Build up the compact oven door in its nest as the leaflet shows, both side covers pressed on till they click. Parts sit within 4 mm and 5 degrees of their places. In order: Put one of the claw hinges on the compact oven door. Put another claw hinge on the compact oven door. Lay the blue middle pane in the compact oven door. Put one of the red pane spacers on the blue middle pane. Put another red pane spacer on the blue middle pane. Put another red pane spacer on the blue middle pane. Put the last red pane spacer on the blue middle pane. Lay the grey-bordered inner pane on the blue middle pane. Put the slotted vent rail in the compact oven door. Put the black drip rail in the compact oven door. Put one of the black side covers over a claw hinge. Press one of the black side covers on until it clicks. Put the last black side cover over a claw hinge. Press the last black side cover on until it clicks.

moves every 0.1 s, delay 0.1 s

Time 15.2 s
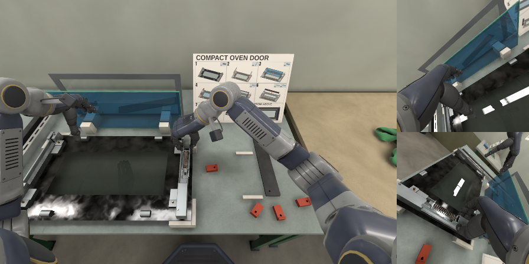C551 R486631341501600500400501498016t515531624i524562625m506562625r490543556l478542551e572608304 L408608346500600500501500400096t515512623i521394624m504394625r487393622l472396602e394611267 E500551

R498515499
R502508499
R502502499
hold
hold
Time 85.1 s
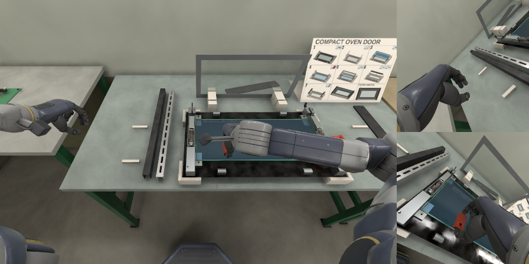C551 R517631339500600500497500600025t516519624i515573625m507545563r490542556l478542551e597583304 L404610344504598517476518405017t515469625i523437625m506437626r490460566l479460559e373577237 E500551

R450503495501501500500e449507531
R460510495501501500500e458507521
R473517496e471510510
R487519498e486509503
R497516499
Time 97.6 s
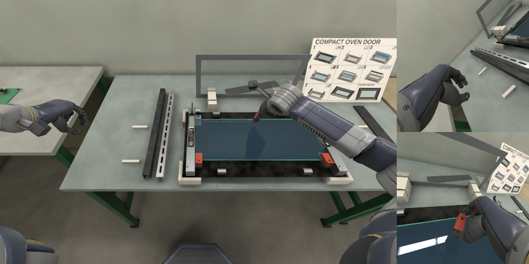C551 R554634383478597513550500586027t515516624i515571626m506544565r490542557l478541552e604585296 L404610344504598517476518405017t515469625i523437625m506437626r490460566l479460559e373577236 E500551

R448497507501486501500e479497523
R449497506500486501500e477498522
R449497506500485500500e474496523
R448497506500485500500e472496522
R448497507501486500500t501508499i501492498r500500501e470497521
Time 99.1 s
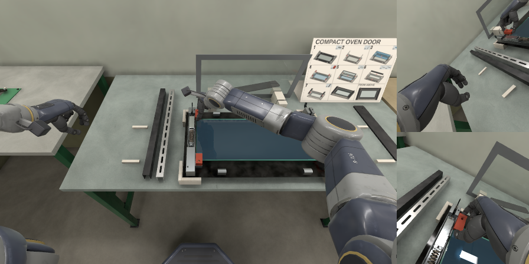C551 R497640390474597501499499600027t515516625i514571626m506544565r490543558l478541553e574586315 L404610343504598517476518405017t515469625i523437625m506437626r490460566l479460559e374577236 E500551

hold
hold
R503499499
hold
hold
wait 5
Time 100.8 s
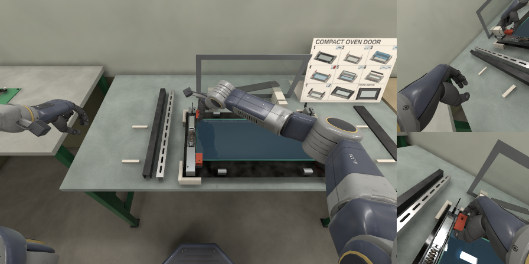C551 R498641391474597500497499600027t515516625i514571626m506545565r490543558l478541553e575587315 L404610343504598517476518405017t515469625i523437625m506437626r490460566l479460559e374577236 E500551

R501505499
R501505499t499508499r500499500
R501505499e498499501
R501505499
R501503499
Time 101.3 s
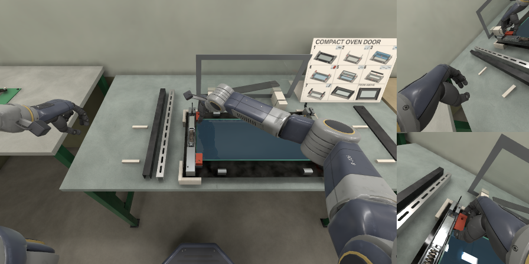C551 R498644391474597500497499600027t515516625i514571626m506545565r490542558l478541553e574587315 L404610343504598517476518405017t515469625i523437625m506437626r490460566l479460559e374577236 E500551

hold
R501501498t501509498i502491498
Rt501510499i502489498m500500499r500501499l500500499
R501501499t501512498i502488497
Rt500507500i501493499
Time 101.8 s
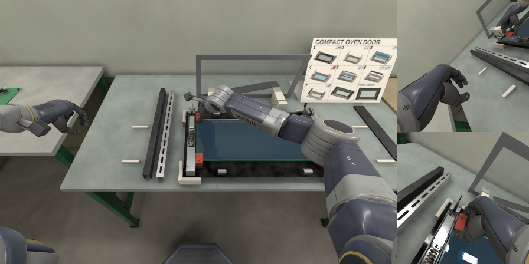C551 R498645391474597500497499600026t515517624i515571626m506545565r490542558l478541553e574588315 L404610344504598517476518405017t515469625i523437625m506437626r490460566l479460559e374577236 E500551

R501500499t500501500i499500500m500500501r500499501l500500501
Rt500499500i500502500m500500501r500499501
R501499499t500497500i500503500
R501496499t499496500i500503500
R501489499t500493500i500509500m500500502r500500501l501500501
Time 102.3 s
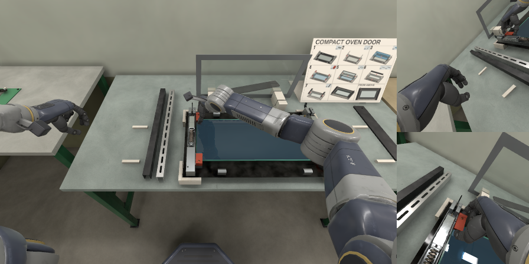C551 R498645391474597500497500600030t515515624i515574626m506545565r490542558l478541553e574588315 L404610343504598517476518405017t515469625i523437625m506437626r490460566l479460559e374577236 E500551

R501480499t500496500i500507500m500499505r500499504l500500502
R501471499t501500500m500500506r500499504l501498503
R501467499t500502500m500500506r500499505l501498503e503482505
R501467499m500500504r500499504l500499502
R501471499r500500502l500500502
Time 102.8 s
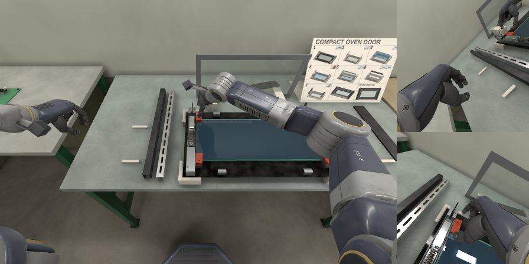C551 R498632391474597500497499600036t515512624i515581626m506544572r490540563l479539556e576582316 L404610343504598517476518405017t515469625i523437625m506437626r490460566l479460559e374577236 E500551

R500479499m500500502r500500502l500500502
R501488499
R501494499l500500502
hold
hold
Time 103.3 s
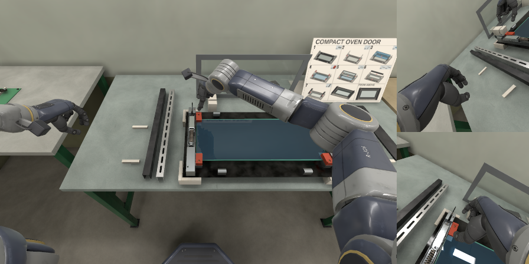C551 R498624391474597500497499600036t515512624i515581626m506544574r490540566l478539559e577578317 L404610343504598517476518405017t515469625i523437625m506437626r490460566l479460559e374577236 E500551

hold
B501498500
B504490500
B509479500
B514467501
R506501501 B519458501
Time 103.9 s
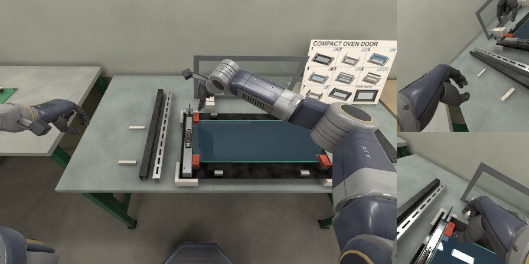C551 R499624391475597500497499600036t515512624i515581626m506544574r490540566l478539560e579578318 L406610344505598517476518405017t515469625i523437625m506437626r490460566l479460559e375577238 E500551

B522450500
B524445500
B525442501
B525442501
B524445500
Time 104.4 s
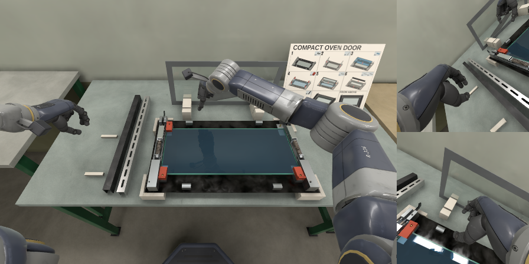C551 R498624391474597500497499600036t515512624i515581626m506544574r490540566l478539560e576578317 L405610343504598517476518405017t515469625i523437625m506437626r490460566l479460559e373577236 E500551

B522450500
B519456501
B516465501
B511476500
B506487500
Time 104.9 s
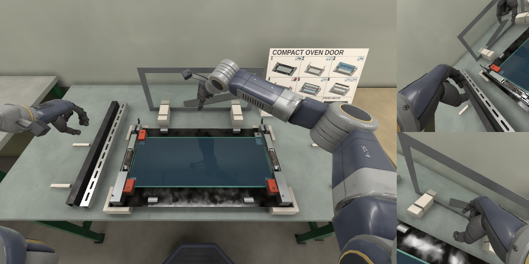C551 R497624390474596500497499600036t515512624i515581626m506544575r490540566l478539560e575578316 L404609343504598517476517405017t515469625i523437625m506437626r490460566l479460559e372577235 E500551

hold
hold
hold
hold
hold
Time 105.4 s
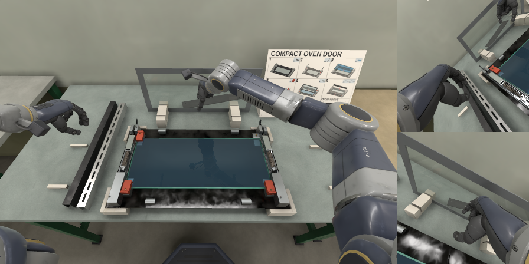C551 R498624391474597500497499600036t515512624i515581626m506544575r490540566l478539560e577578317 L405610344505598517476518405017t515469625i523437625m506437626r490460566l479460559e374577237 E500551

hold
hold
hold
hold
R509500495500502499500t500494500i500506500 L501499499
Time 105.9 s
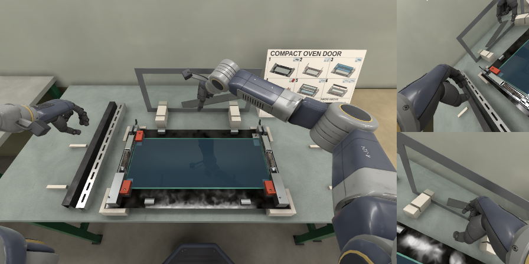C551 R498624391474597500497499600036t515512624i515581626m506544575r490540566l478539560e576578317 L404610343504598517476518405017t515469625i523437625m506437626r490460566l479460559e373577236 E500551

R520502491499504499500
R532503485498507498500
R540504480497510497500e527499487
R545504477497511497500e530499484
R548505476497511497500e530501481
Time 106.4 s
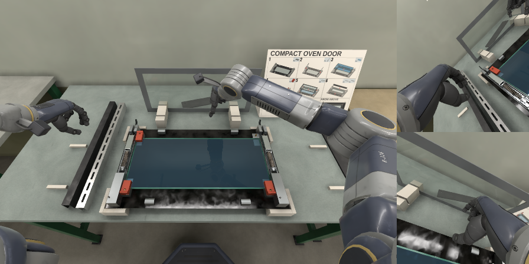C551 R513626384478598500509502600044t515506624i515587626m506544575r490540566l478539560e586578313 L405609343504598517476518405017t515469625i523437625m506437626r490460566l479460559e373577236 E500551

R549505476497511497500e529502479
R549506476496512496500e527502478
R549506476496512496500e526500477
R549505477496511496500e525498476
R549505477496511496500e523499475
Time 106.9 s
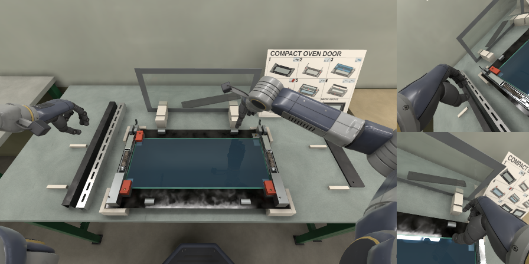C551 R542629370485599498533507594044t515506624i515587626m506544575r490540566l478539560e605579298 L404609344504598517476518405017t515469625i523437625m506437626r490460566l479460559e373577236 E500551

R549505476497512496500e522500473
R549506476497512496500e520501472
R548505476496511496500e518500472
R548505476496511496500e517497472
R549506477497512496500e516496471
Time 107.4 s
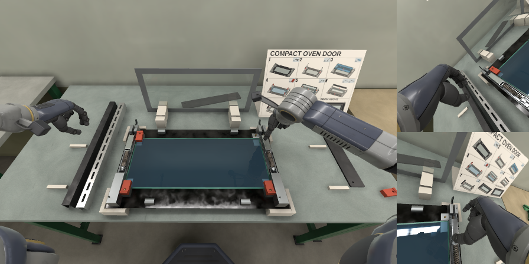C551 R567632359490599495552509585044t515506624i515587626m506544575r490540566l478539560e614579285 L404610344504598517476518405017t515469625i523437625m506437626r490460566l479460559e373577237 E500551

R549505477497512496500e514498470
R549505476496512496500e512498471
R549506476496512497500e510496472
R548505477497511496500
R548505477497511496500
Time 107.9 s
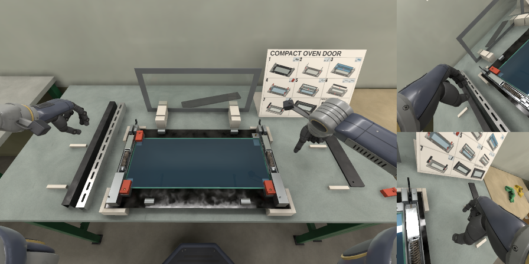C551 R596636346496599490572509569044t515506624i515587626m506544575r490540566l478539560e623577265 L404609344504598517476518405017t515469625i523437625m506437626r490460566l479460559e373577237 E500551

R548505477497512496500e505497476
R549506476497512496500e504495477
R549506476497512496500e503496478
R549505477497511496500e502497481
R549505477497511496500e501498484
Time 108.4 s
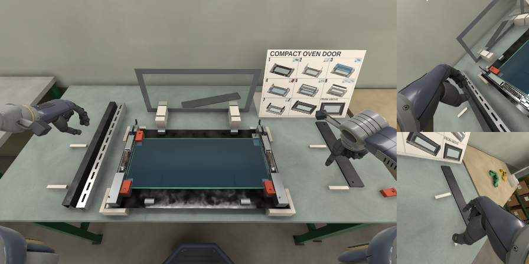C551 R623639333500599485586507551044t515506624i515587626m506544575r490540566l478539560e625576252 L404610344504598517476518405017t515469625i523437625m506437626r490460566l479460559e373577237 E500551

R548505477497512496500e501497485
R548505477497512496500e500499490
R549505477497512496500e500499491
R548506476497512496500e500499493
R548505476497511496500e500499496
